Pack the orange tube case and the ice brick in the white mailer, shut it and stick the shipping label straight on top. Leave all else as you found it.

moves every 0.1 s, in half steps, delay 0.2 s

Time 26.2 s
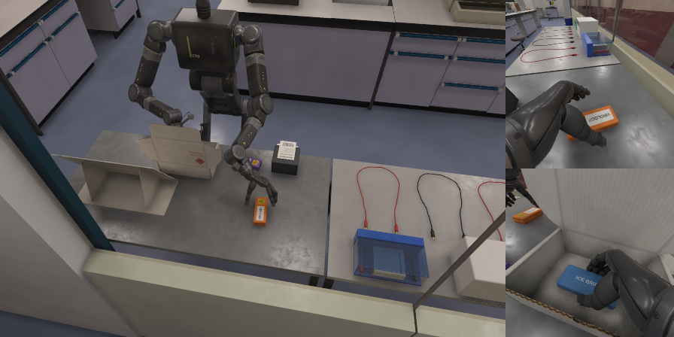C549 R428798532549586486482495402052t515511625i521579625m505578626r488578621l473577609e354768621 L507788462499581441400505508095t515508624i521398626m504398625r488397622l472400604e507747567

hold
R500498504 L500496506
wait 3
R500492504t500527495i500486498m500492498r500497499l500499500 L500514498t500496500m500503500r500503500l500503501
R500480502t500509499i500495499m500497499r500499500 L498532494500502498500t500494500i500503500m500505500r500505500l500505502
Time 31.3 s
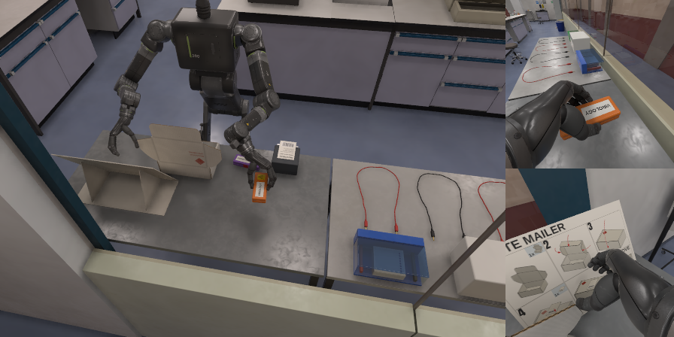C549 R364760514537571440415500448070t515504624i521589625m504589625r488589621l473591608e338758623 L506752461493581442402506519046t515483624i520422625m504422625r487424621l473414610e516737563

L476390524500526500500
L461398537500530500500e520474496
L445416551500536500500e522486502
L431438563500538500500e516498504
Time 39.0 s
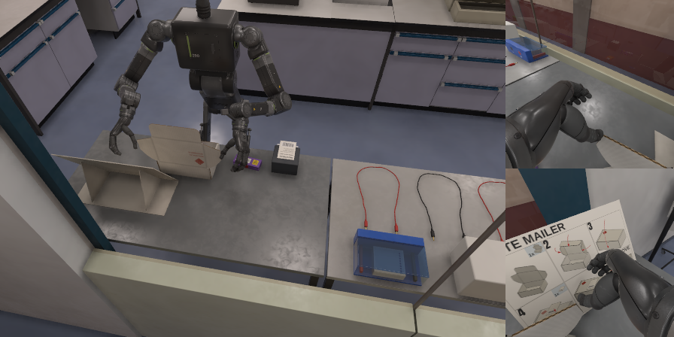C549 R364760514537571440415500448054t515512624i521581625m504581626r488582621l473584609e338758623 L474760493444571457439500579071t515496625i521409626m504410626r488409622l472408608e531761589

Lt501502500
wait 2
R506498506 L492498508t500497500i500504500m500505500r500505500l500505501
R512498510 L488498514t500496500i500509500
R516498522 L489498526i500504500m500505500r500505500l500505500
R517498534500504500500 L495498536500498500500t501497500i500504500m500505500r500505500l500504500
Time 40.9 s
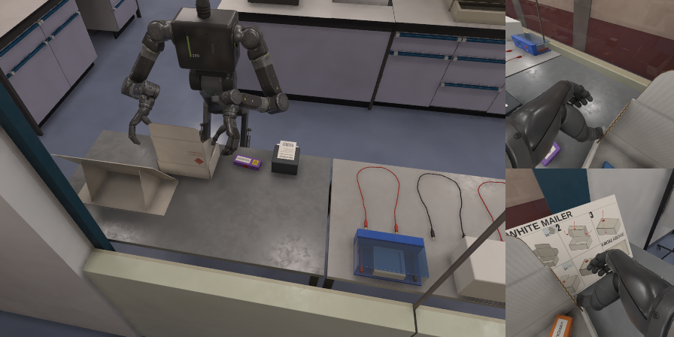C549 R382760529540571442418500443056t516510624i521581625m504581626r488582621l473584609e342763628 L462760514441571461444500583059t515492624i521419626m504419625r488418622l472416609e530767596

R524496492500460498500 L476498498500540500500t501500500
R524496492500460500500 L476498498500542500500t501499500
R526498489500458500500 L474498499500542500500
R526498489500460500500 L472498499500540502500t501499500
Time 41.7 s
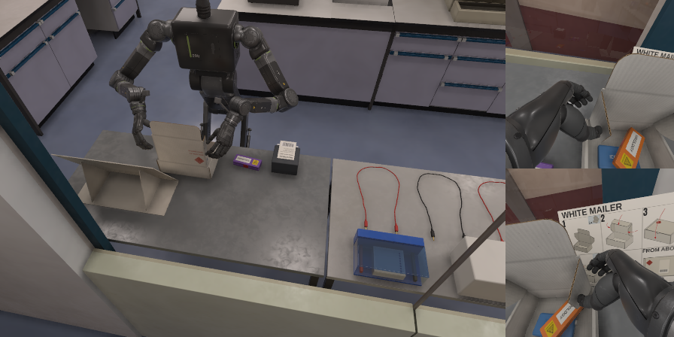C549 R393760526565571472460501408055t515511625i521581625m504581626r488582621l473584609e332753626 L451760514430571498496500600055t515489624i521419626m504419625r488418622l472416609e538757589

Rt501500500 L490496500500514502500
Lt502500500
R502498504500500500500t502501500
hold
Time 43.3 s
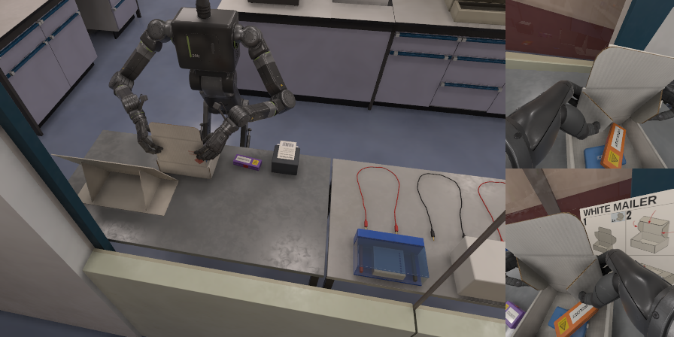C549 R401762522576562483477500403039t515519625i521570626m504575625r487573622l473572609e334753622 L441762514423562513515499599037t515479624i521430625m504424625r488428622l472428609e534757586

R506502496498494492500t503524492i499485495r500496499 L490502496500506508500m500503500r500501500
R504502498498496492500t502515495i499482494m500492499r500496499l500496500 L498502496500504506500t500497500i500502500m500502500
R502502500t500504500i500486496m500495500l500494500 L502502498t500496500m500502500r500501500l500501500
Rt500506499i500485496m500495500r500498500l500494500 L502502500500500502500t500495499i500502500m500502500r500501500l500502500
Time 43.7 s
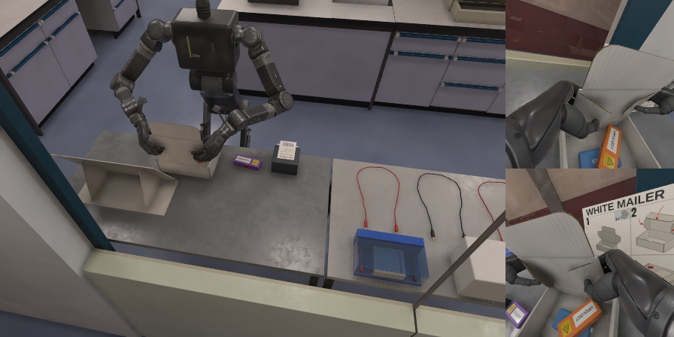C549 R402762520580558484480500402006t516542619i520561623m504565623r488568621l473570609e335754621 L438762513420558516520500598030t515475623i521434624m504428625r488429622l472431609e532758585

R504504504t500509497i500485495r500498500 L502502502t500493499i500503500m500503500r500502500
R504506502t500513495i500483494m500495499l500497500 L502502500t500492499i500504500m500503500l500502500
Rt500514494i500482493m500495499r500498500l500496500 Lt500491498i500504499r500502500l500502500
Lt500491498i500505499m500503500l500503500
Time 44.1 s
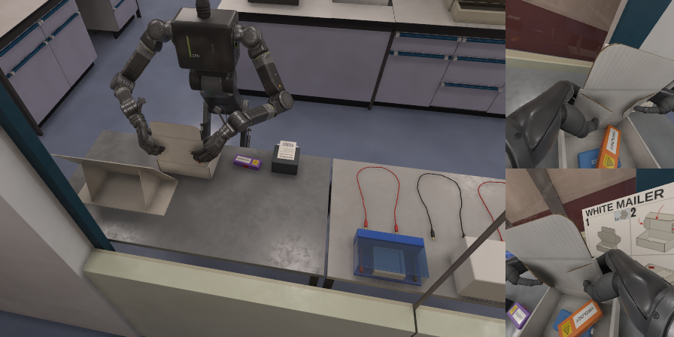C549 R402762520581557483480500402004t516541620i521559624m504561623r488566620l473563609e335754621 L438763513420557516520500598023t516471623i521437624m504431625r488431622l472433609e532758586

Rt499516494i498482493m500495499r500498500l500497500 Lt500491498i500505499m500504500r500502499
R502498502500500500500r500498500l500498500 Lt501491498i499505499r500502499l501502500
Rt499517493i498482493m501494498l500497500 Lt501491497i499507498m500504499l501502500
Rt500519492i500481492m501493497r500498500 Lt501491497i499508498m500503499l500503500
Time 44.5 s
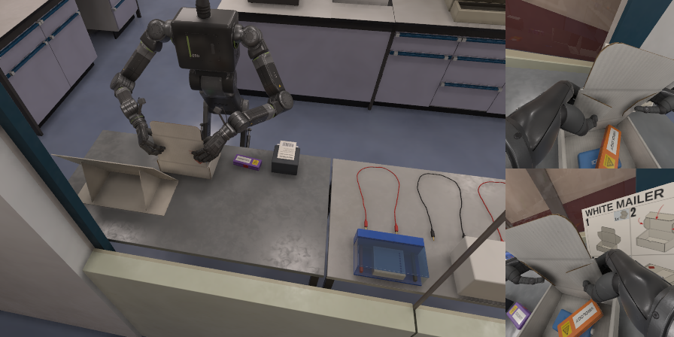C549 R402762520581556483480500402004t516540621i520557624m504559624r488564621l473560609e335754621 L438763513420558516520500598013t516465622i521440624m504435625r488433621l472436609e532758586

Lt500493498i500508498m500503499
Ll500502500
R502500504t499510496i497490496m500497499 Lt500496499m500501500l500502500
R502498510t499500500i498500500m500501500r500501500l499500500
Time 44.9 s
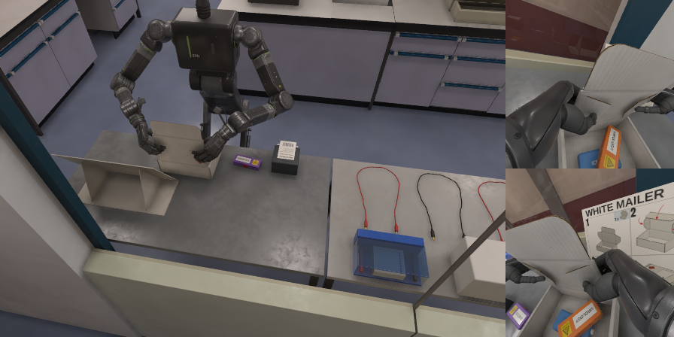C549 R402762520581556484480500402003t517539622i524556624m505558623r488562620l473559610e335754621 L438763512420558516520500598007t516462622i521442624m504438624r488433621l472439609e532758586

R502500518t499500500i498501500r500502500l499501500 Lt500495499
R502500524t499499500i499502500m500502500r500503500l500502500 Li500505499
R489498526t500498500i499502500m500502500r500503500l500503500 Lt501490497i500506498m500502500l500502500
R463494527i499502500m500503500r500504500l500504500 Lt501487495i499508497r500501500
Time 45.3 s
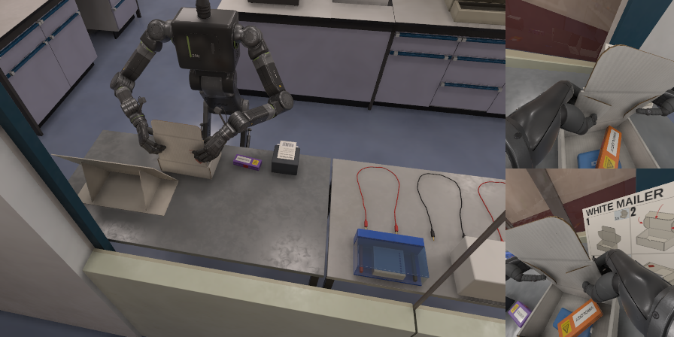C549 R402762522581557483480500402008t516537622i522560625m505560624r488564620l473560610e334754623 L438763513420557516520500598008t516464622i521443624m504438624r488433621l472440609e532758586

R436492523t500490500i499509499m500509500r500509501l500508500 Lt501484494i499509496m500503499
R422488518t499481501i499516499m500515500r500512501l500514500 Lt502481493i499511496m500503499r500502500
R420470514496500504500t499478501i499520498m500518500r500513501l500514500 Lt502480492i500513495m500503499
R428440509490502512500t499487501i500511500m500510501r500508500l500512499 Lt502478491i499516494m500505499r500502500l501505499
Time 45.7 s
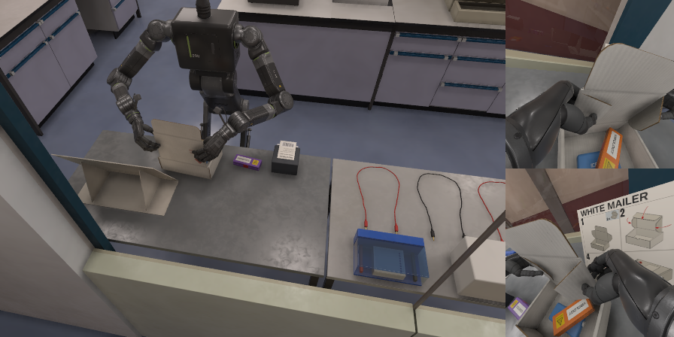C549 R392762527581557483480500402028t516527623i521570625m504570624r488573621l473569610e328750630 L438763513420558516520500598005t516462622i521443624m504441623r488435621l472440610e532758586

R442412503484504520500i500502501m500503501r500503500l500507499 Lt502477490i499518493m500506498r500502500
R458394495481506526500t500500501 Lr500502500
R476388478479506528500 Lt502476489i499518492m501506497r500502500
R493392458477506528500 Lm501506498r500502500
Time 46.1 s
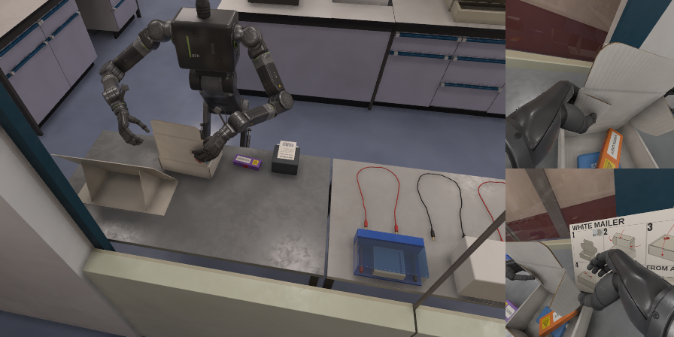C549 R379747527573564476478489403051t515514624i521580625m504580625r488580622l473581609e321742632 L438763512420558516520500598004t516462622i522444625m504442624r488437621l472441610e532758586

R511396442477508530500
R527402433477508530500
R549418435477508528500 Lr500502500l501504499
R575442442478506524500
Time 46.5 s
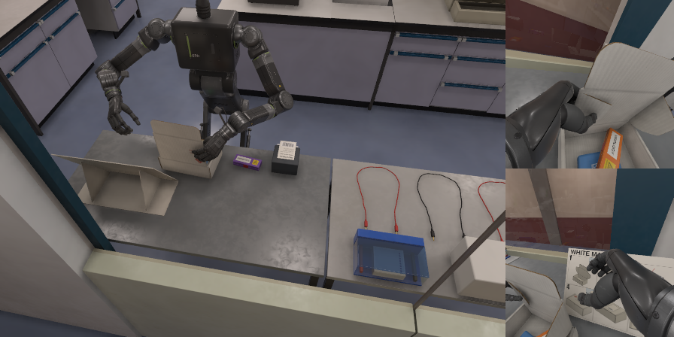C549 R379728516557573463478470407051t515514625i521579626m504580625r488580622l473581609e324737619 L438763512420557516520500598004t516462623i521444625m504442624r488439621l472441610e532758586

R599470454484504520500
R613492466488504516500 Lr500502500
R616506476490504512500e575514436
R616512480490502510500e577516444
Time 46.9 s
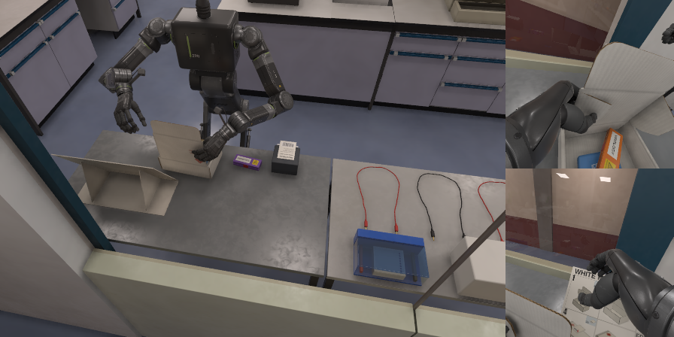C549 R396720505545576453481457412050t515514625i521579626m504580625r488580622l473581609e336737602 L438763512420557516520500598004t516462623i521444625m504442624r488440621l472441610e532758586

R606516488492502508500e571514455 Lr500503499
R590518500
R564518521502500500500
R539512541506500498500
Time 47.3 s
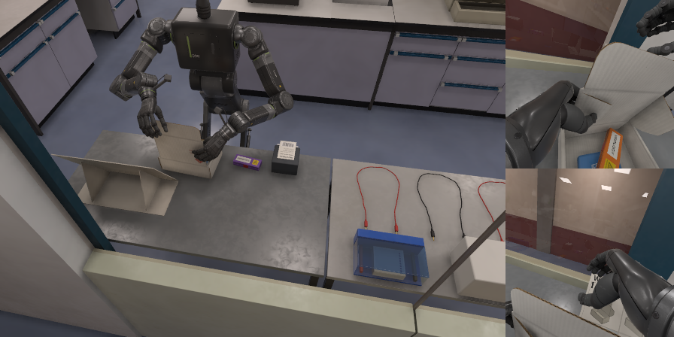C549 R416724502540576449482452414050t515514625i521579626m504580625r488580622l473581609e349740593 L438763512420557516520500598004t516462623i521444625m504442624r487441621l472441610e532758586

R519508558506500498500
R511512564508500498500
R509522560510500500500t501498500
R509532552512500500500 Lt503473488i499514494m500504498
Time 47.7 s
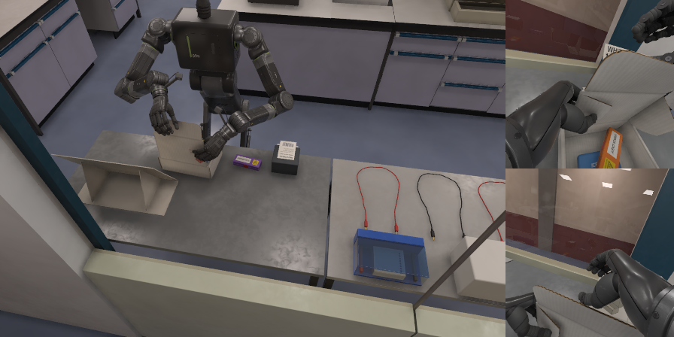C549 R422726511541577452481455413048t515517625i521579626m504580625r488580622l473581609e351743594 L439763513420557517520500598004t515464623i521446624m505443624r487441621l472441610e532758586

R507544544514500498500t500496500
R507552534516498496500t499495500 Lt505471487i499511495m500503498r501502499l500506498
R502556522518498496500 Lt506470487i499509496m500502499
R500554510516500498500t498493499e496512514 Lt507470487
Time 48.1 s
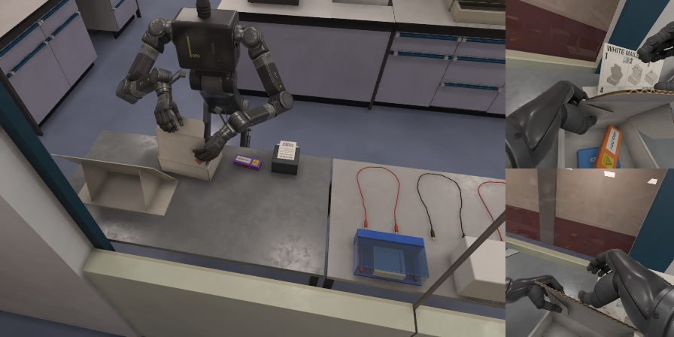C549 R424734520542581459480464409047t516518625i521579626m504580625r488580622l473581609e351747597 L438763513420558517521500598005t513466624i521449623m504444623r488440621l473439610e532758586

R500550502514500500500 Ll499506499
R500544498510500500500t496488500 Lr500502499
R500536498508500500500t494486501 Lt508469486
R500530498t492483502 Li500508496l500507498
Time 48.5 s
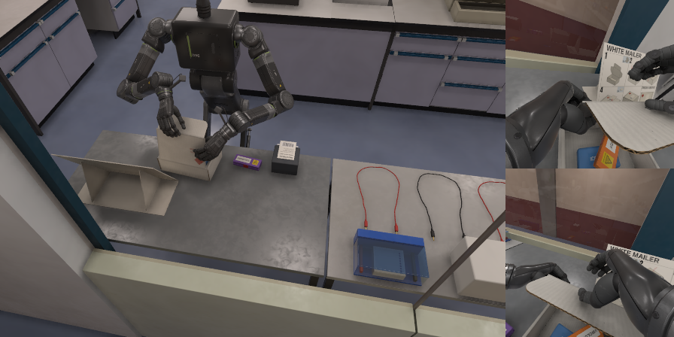C549 R424741521544583466480472406042t520523622i521579626m504580625r488580622l473581609e351749599 L439763514420558517521501598005t513466624i520449624m504443624r488440621l472438610e532758586

Rt491481502 Ll500508498
Rt490480501 Lt509470487l499508498
Rt489480500 Li499507497l499507498
Rt488480500 Lt509469486r500502500
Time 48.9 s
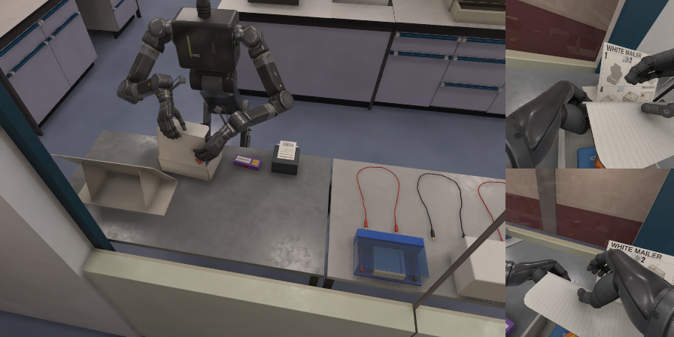C549 R424742521544583467480474406045t519519624i521579626m504580625r488580622l473581609e351749599 L439763514420558517521501598005t513467624i521449623m504443624r488440621l473438610e532758586

hold
Rt489486499 Lt509468485
Rt493495499 Lt509470487i499510496r500503499l499507499
Rt496501500 Lt508472487i499512495m500504498r500504499
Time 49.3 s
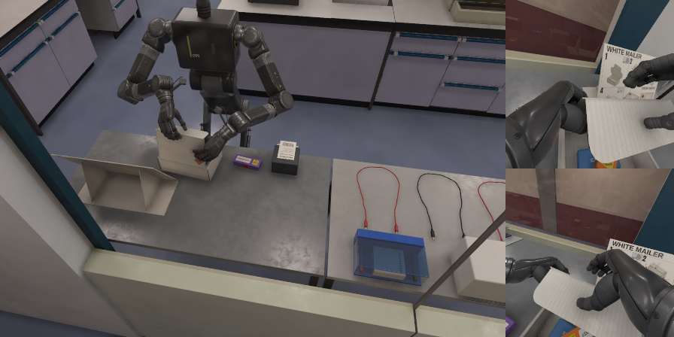C549 R424744521544584468480475405064t511501624i521579626m504580625r488580622l473581609e351750599 L438763513420557517521501598005t515464623i521446624m504443624r488440621l472439610e532758586

Rt498504500
Rt500507500 Li500514494l499507498
Rt501509500
Rt502510500
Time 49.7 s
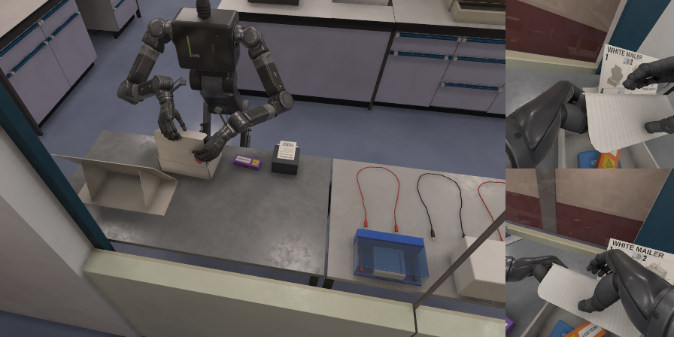C549 R424744521544584468480474405062t509503624i521579626m504580625r488580622l473581609e351750599 L439763512420557516520501598005t516463623i520445625m504442624r488441621l472441610e532758586

Rt503510500
Rt504509500
Rt504508500
Rt503507500 L498498508t503483494i499509497m500502499l500502500
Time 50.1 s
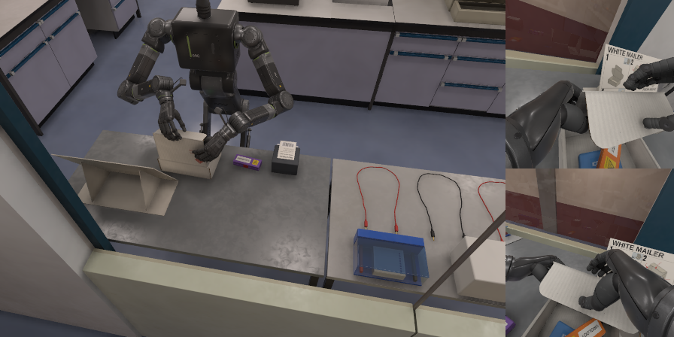C549 R424744521544584468480475405054t512511624i521579626m504580625r488580622l473581609e351750599 L439763512420557516520501598004t517463623i522445625m504443624r488442621l471443609e532758586

L500498516t500497499i500502499m500501500r500501500l500501500
Rt501505500 L504498522t500501500i500499500m500499500r500499500l500499500
L505500526t500502500i500499500m500498500r500498500l500498500
Rt499504500 L505500526t500502500i500499500m500498500r500497500
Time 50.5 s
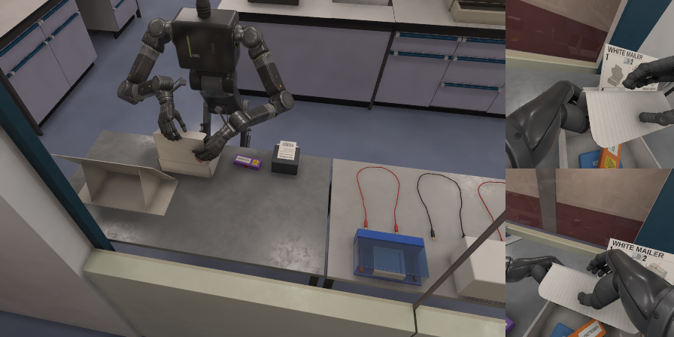C549 R424744521544584468480474405050t516515624i521579626m504580625r488580622l473581609e351750600 L439763514420557516520500598007t517464623i522443625m504442624r488441621l472442610e533758587

Rt498503500 L505498528t500502500i500499500m500498500r500497500l499496500
L510498524t500507500i500492499m500493500r500495500l499490499
Rt497503500 L526496517t500514500i500486499m500489500r500488500l500484499
Rt497504499 L544494509t500521500i498481498m500484500r500482499l500486500
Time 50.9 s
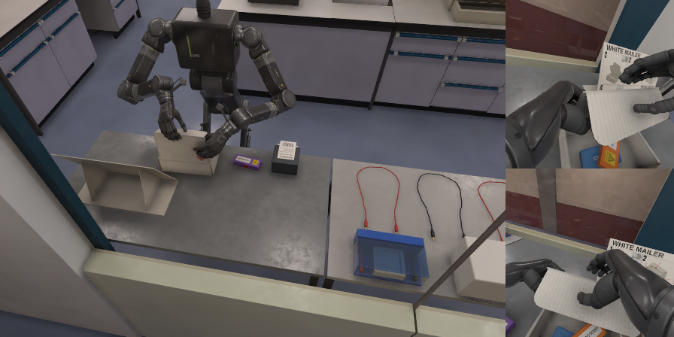C549 R424744521544584468480475405050t517514625i521579626m504580625r488580622l473581609e351750600 L441763518420558516519500598018t516469624i523437626m504436625r488436622l472436610e536759590

L560492495t500525499i499477497m500479499r501477498l500483500
Rt496501499 L568490487t499519500i498482500m500478500r500481499l501486500
L570490481i500489501r500488500l501488499
Rt496499500 L560490483m500495501
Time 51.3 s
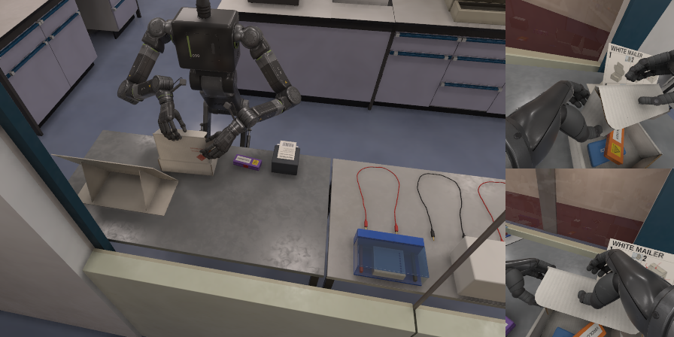C549 R424744521544584468480474405047t516518624i521579626m504580625r488580622l473581609e351750599 L451762518420558516520500598069t516495624i521411624m504412625r488411621l472414610e543756593

Rt496498501 L534494491r500499501l500495498
Rt496497501 L512496498
hold
Rt496498500
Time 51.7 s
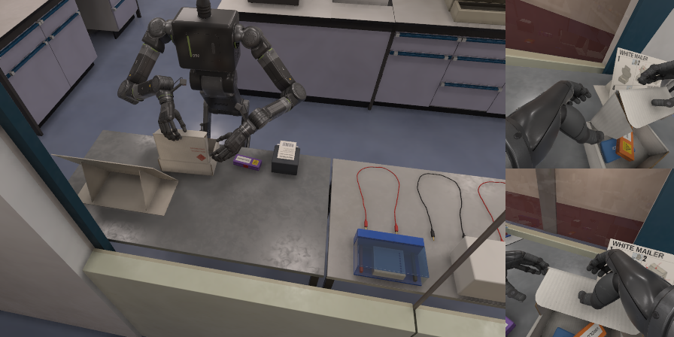C549 R425744521544584468480474405049t516516624i521579626m504580625r488580622l473581609e351750599 L460761515420557516520500598077t515499624i521407625m504407625r488407622l473408608e547753594

L496498502
Rt496498500
R496502502 L498502498502502498500t500493500i500505500m500504500r500504500l500505501
R496504508500498500500 L498510486508506494500t500488500i500511500m500510500r500510500l500511501
R498506514500496500500t496499499 L497522474516510490500t500486500i500513500m500512500r500512500l499511500
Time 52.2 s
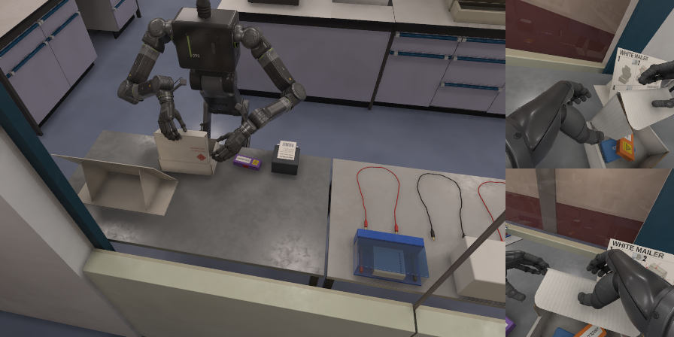C549 R425744521544584468480474405051t515514625i521579626m504580625r488580622l473581609e351750599 L460761515420557516520500598077t515499624i521408625m504407626r488407622l473408608e547753593

R498508520500494500500 L499532460522516486500t500487500i500512500m500512500r500512500l499507499
R498510524500494500500t496500499 L499540452526520481500t500489500i500512500m500512500r500512500l499508499
R501514528502492500500 L495542448528520479500t500491500i500512500m500513500r500512500l500510500
R501518534500492500500 L481544456526518481500t500491500i500505500m500507500r500507500l500505500
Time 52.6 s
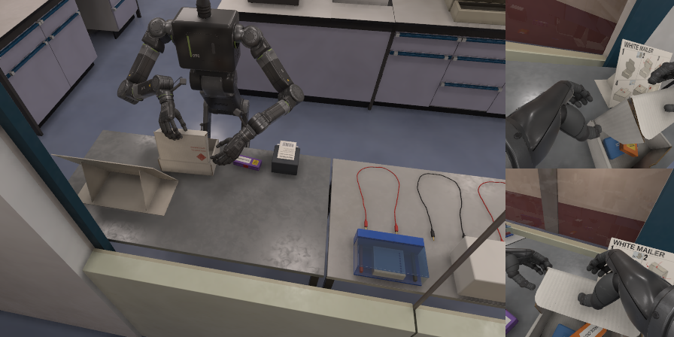C549 R425745524545584469482475405051t514514624i521579626m504580625r488580622l473581609e349751601 L460766510426561529527487595047t515483624i521422625m504421626r488421622l472421609e540750583

R503522538 L455544475520514486500t500498500i500505500m500506499r500505500l500505500
R503526540496498500500 L430544493514510488500t500498500m500503500r500503500
R503530540494498500500 L416542506508506492500t500501500i500501500m500501500
R503534540t499499501 L412538512504504494500t501492498i499503499m500502499
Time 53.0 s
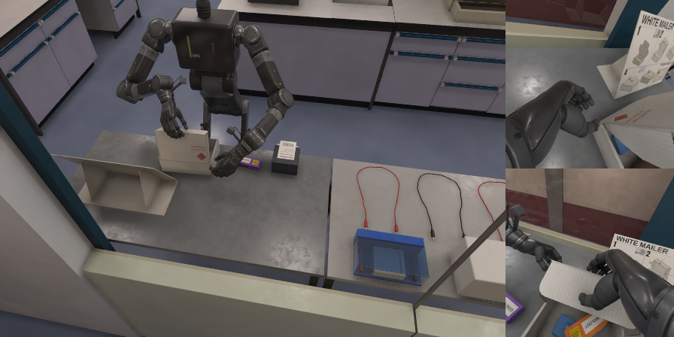C549 R426749530546584471486475404050t513514624i521579626m504580625r488580622l473581609e348754606 L455776503437562548536468588029t515475624i521432625m504432625r488431622l472430609e525746571

R505536540496500502500e491520534 L410538514502502496500t500497500i500501500m500501500
R505536536494500502500t500500501m499499500 L414534514502502498500t500496500i500503500m500502500
R505536534490500502500 L422532516502502498500t500503501i500499500m500500501
R505534530486500500500t501501500r500499500 L432524517502502498500t500501501
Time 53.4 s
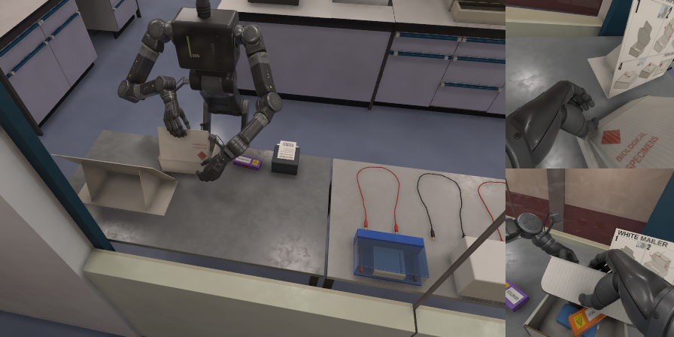C549 R426755537546583469487472405052t513513625i521580626m504580625r488581622l473581609e346758613 L438784505441562552537464585023t515471623i521434625m504434625r488433622l472431609e513748569

R505532528480500502500t501503500i500498500l499497500 L450516517i500499500m500499500
R503534526476500502500t502508499i500496499m500498499r500499500l499495500 L466508517
R505538526468500505500t501509499 L480506514
R505542526464500505500l500499500 L486502510
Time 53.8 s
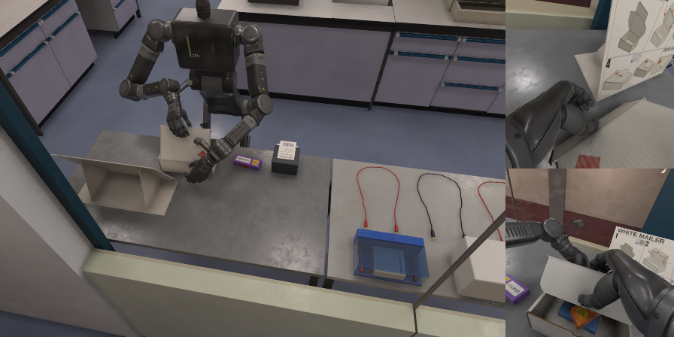C549 R427761543545580460487461409053t514512625i521579626m504580626r488581622l473580609e345763623 L426788508443562554538462584024t515473625i521434625m504434626r488433622l472431609e506749569

R505546526462500505500i500498500m501497500l500498500e508536588
R502546524464500503500t499504499i500499500m501498500e514532586 L496498504t500502500
R502544522468500503500t499503500e520528578
R504538516474500503500t499502500i500500501m500499501 Lt500503500
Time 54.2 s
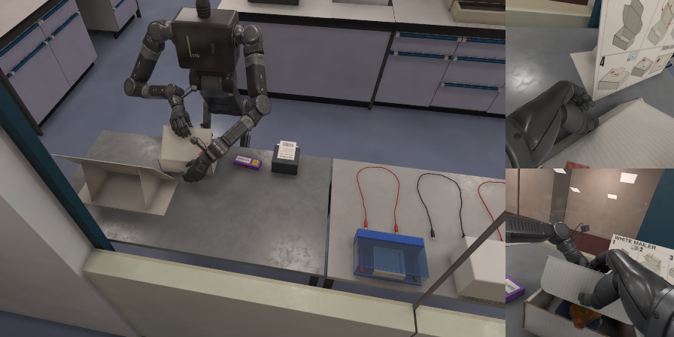C549 R427768547542570442489441420048t515515624i521577625m504579625r488581622l473579609e346770639 L423789510442562553538462585022t515471624i521434625m504433625r488433622l472431609e505750569

R502528512480500502500t499502500
R502520508486500502500i500501500 Lt500504500
R502512504t500502500m499500500
Lt500505501
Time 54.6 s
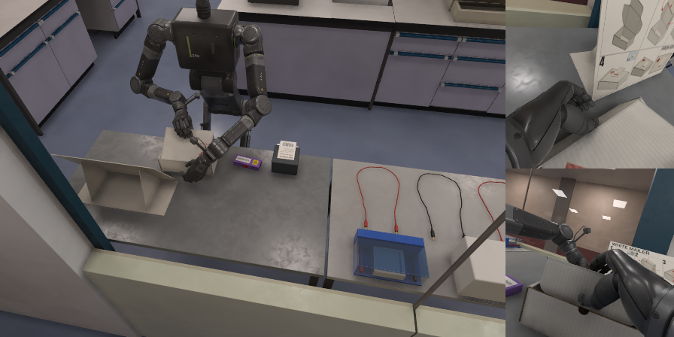C549 R428774549541560431491428431050t515513624i521577626m505579626r488581622l473578609e350773650 L423789510443562553538462585022t515471624i521434625m504433625r488433622l472431609e505750569

Rt500502500
Lt500505501
Lt500505501
R500496500506500498500
R502492500514502498500 Lt500506501
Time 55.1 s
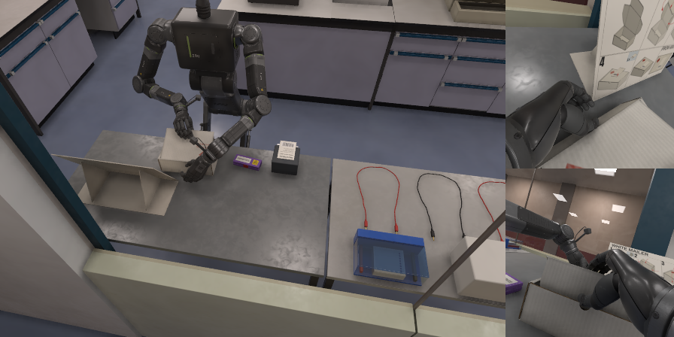C549 R428775550540559430491427432051t515512624i521577625m504579626r488581622l473578609e351774650 L423789510443562553538462585023t515472624i521434625m504433625r488433622l472431609e505750569

R502488500526502495500
R502486502534500495500t499504500
R504488506536500495500t499506499i500499500m501499499
R504496508532500497500t501505500
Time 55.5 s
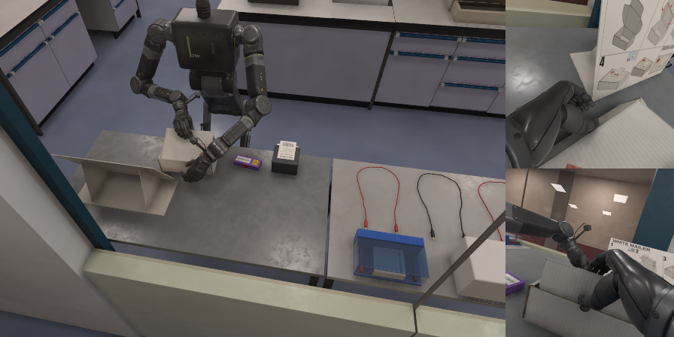C549 R428774550542568440488438422052t514512624i521578625m504579626r488581622l473578609e348772644 L423789510442562553538462585024t515472624i521434625m504433625r488433622l472431609e505750569

R504512514522500498500m500499500e494492480
R504528518t501498500i500502500m500501500l500504500 Lt501503500
R504536516r500498500l500505500 Lt501502500
R502534512498500500500t500498500 Lt501501500
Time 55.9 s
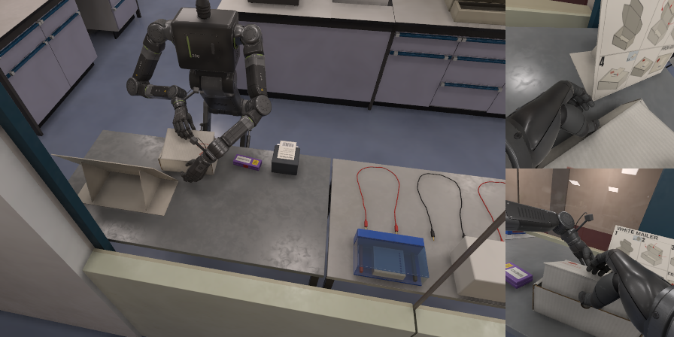C549 R429776552543576451487451414047t515516624i521577625m504579625r488582622l473578609e347770640 L423789510442562553538462585027t515476625i521434625m504433625r488433622l472431609e505750569

R502528508r500496500l500501500
R502526506496500500500 Lt501500500
R502520504 Lt500499500
R500516504498500500500r500496500 Lt500498500
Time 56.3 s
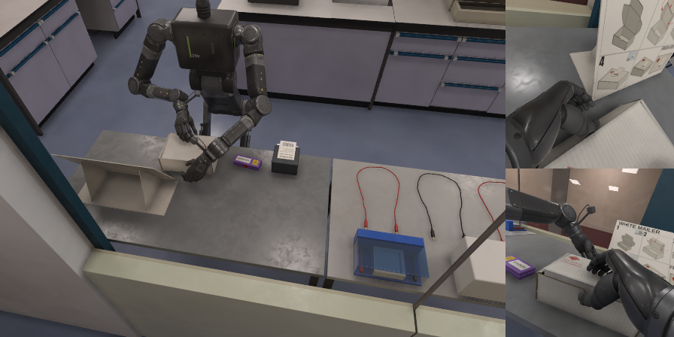C549 R429782554543575450487450414050t515514624i521579625m504580625r488582622l473582609e348772644 L423789510442562553538462585027t516476625i521434625m504433625r488433622l472431609e505750569

R500508504498500500500 Lt499497500
Rr500496500
hold
hold
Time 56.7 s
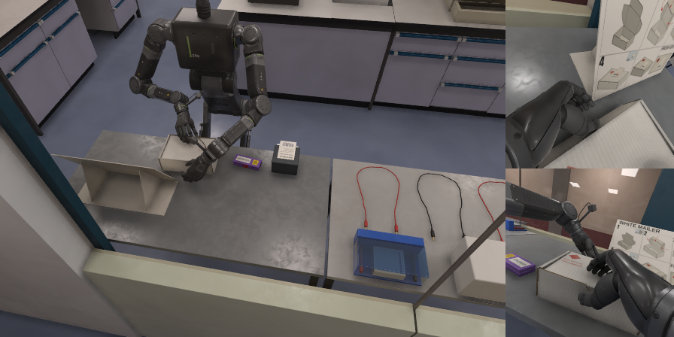C549 R429784554543574448488448415050t515514624i521579625m504580625r488581622l473582609e348772646 L423789510442562553538463585025t515473625i521434625m504433625r488433622l472431609e505750569

R500490502r499495499 L506486498t500504500i500495500m500496500r500496500l500495500
R500476502r499494499 L510470494t500508500i500492500m500492500r500492500l500492500
R498460500 L518442490
R496452496500498500500r500502500e483486472 L524422492e530470483
R490446492e477480464 L532402495498498500500
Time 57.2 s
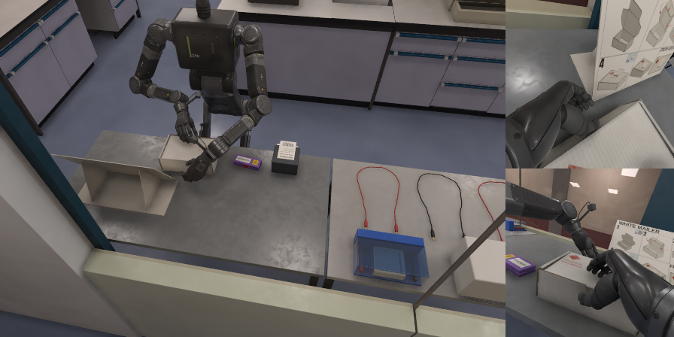C549 R429781554543574449488448415050t515514624i521579625m504580625r487576621l473582609e348772645 L424786509442562553538463585035t515478625i521428625m504428625r488427622l472425609e507749568

R484442488500496502500r501504500 L542398503496498498500
R472442479500494504500 L564418521486496494500
R459448467500492506500 L585450536476494490500
R449452459500488506500 L601480548468492489500
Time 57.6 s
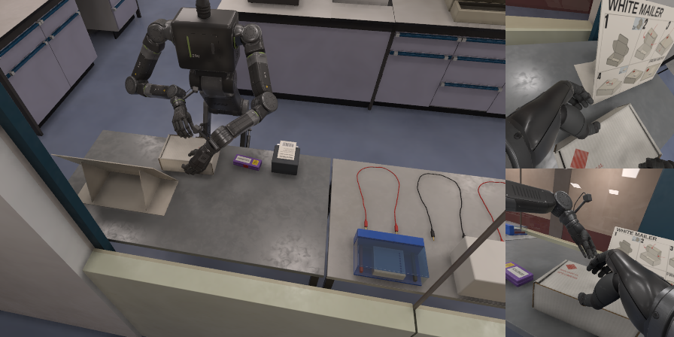C549 R427771552543575450490448415050t515514624i521579625m504580625r487579621l473582609e342767638 L431768508442564551536464586040t515480625i521426625m504425625r488425622l472424609e517743567

R447454459498486508500 L605494552464490489500
R445458461498484508500 L605502554464490487500
R443464465500484510500 L603504556466490487500
R437474471500482512500 L603504556466490487500
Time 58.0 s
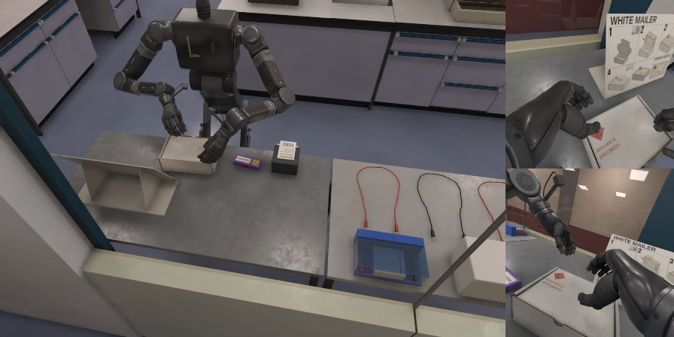C549 R417762544543577453499448415050t515514624i521579625m504580625r488580621l473582609e330754631 L451764516445578531528482594040t515480625i521426625m504425625r488425622l472424609e541745580

R438484479500478514500 L603506556464490487500
R440494487498476514500 L601506554464490487500
R442498491498476512500 L601506554464490487500
R446504495500476512500 L601506554466490487500e584406600
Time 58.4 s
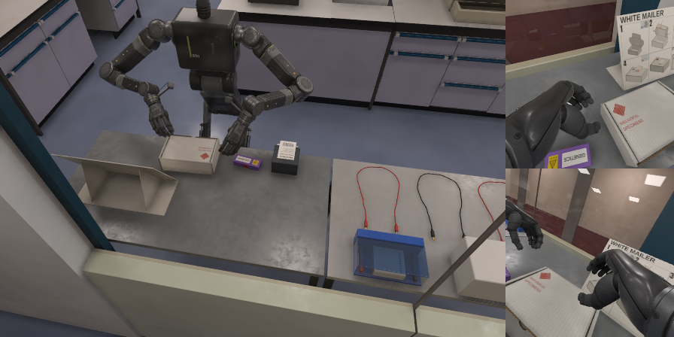C549 R405758539542581459515449415050t515514624i521579625m504580625r488580621l473582609e319738630 L472766525451587506520504598040t515480625i521426625m504425625r488425622l472424609e562739599

R452506499500478512500 L595506550468490487500e574376585
R460508499500480512500 L579506542474494489500e553368557
R468508501500484508500 L559506533480496490500e531380527
R474508501500488506500e490444492 L549504525482496492500
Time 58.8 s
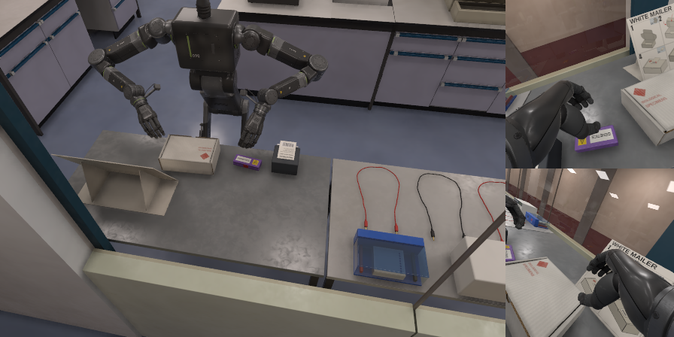C549 R395759539541584465533451420050t515514624i521579625m504580625r488580621l473582609e313723631 L492767534460590482514526595040t515480625i521426625m504425625r488425622l472424609e577717616

R476508500500490506500e492448492 L544504523484496492500
R476506500500488506500e494446490 L542504523484496494500
R478506502502488506500e496452490 L544504523484496494500e498436504
R476504498500490506500e498462492 L544500523484496496500e498456512
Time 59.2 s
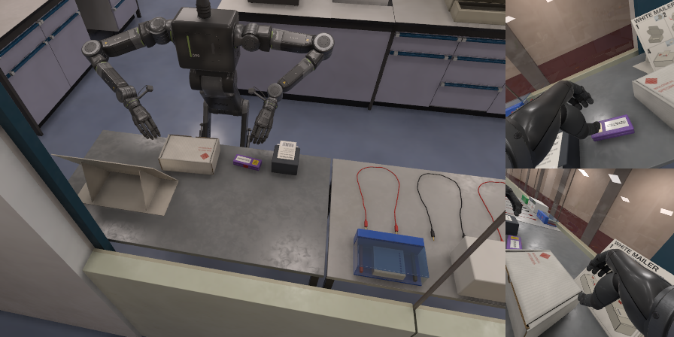C549 R390761539540586469542452423050t515514624i521579625m504580625r488580621l473582609e311712630 L502768538465589470514537592040t515480625i521426625m504425625r488425622l472424609e579697616

R476506498500492508500e498484500 L544502523484494494500
R476506498500490508500e498510508 L546504523484494494500
R470508503500484508500e498530516 L563506531478492490500
R460510503500478510500 L585508542470492489500
